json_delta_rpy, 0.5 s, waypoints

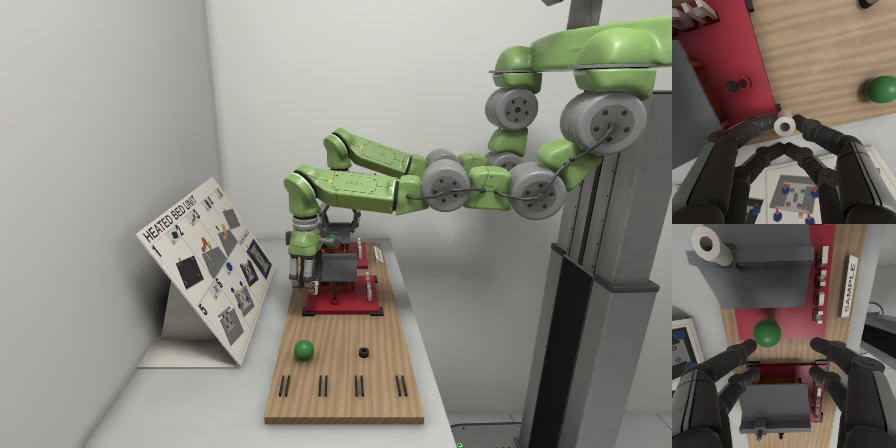R 557 -233 156, 0 0 -100, -100 3 0, 59, tips 18 -38 147, 18 37 147, -18 38 147, -18 -38 147. L 648 65 109, 1 0 -100, 30 95 0, 13, tips 18 15 146, 18 -14 146, -18 -5 146, -18 6 146. Base. Camera 596 978 582, -2 -94 -33, -100 2 -1

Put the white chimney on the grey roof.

{"right": {"position": {"x": 0.2, "y": -0.4, "z": -0.2}, "thumb": {"thumb_x": 0.0, "thumb_y": -0.2, "thumb_z": 0.0}, "index": {"index_x": 0.0, "index_y": 0.4, "index_z": 0.0}, "middle": {"middle_x": 0.0, "middle_y": 0.4, "middle_z": 0.0}, "ring": {"ring_x": 0.0, "ring_y": -0.1, "ring_z": -0.1}}, "left": {"position": {"x": -17.2, "y": -120.2, "z": 66.4}, "rotation": {"roll": -0.1, "pitch": 0.3, "yaw": 0.0}, "grip": 0.00, "thumb": {"thumb_x": 0.0, "thumb_y": -8.1, "thumb_z": -2.9}, "index": {"index_x": 0.0, "index_y": 12.3, "index_z": -4.7}, "middle": {"middle_x": 0.0, "middle_y": 11.6, "middle_z": -5.8}, "ring": {"ring_x": 0.0, "ring_y": -12.3, "ring_z": -5.8}}}
